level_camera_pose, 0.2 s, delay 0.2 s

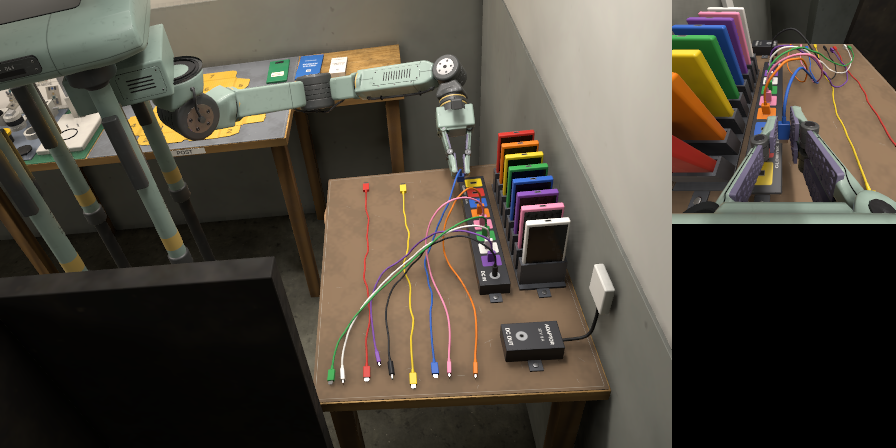R 168 801 1049, -4 52 -85, -100 0 4, 15. Base. Camera 1665, -10 66 75, 99 15 0
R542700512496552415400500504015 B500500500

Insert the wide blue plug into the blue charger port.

R549703506496526404400500504000
